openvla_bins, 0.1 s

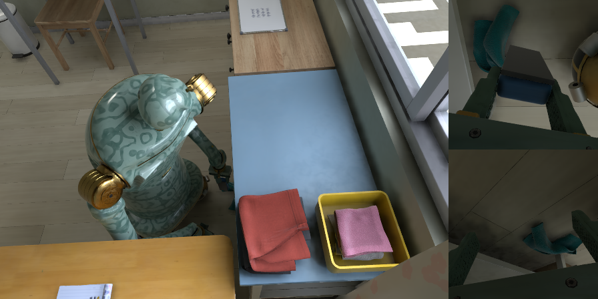R -81 414 1532, 30 23 92, -85 -37 37, 105. L -10 165 1652, 12 60 79, -96 -13 24, 49. Base. Camera 1695, -6 -55 -83

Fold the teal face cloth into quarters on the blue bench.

128 128 128 128 128 128 242 128 128 127 128 128 129 91 128 128 128
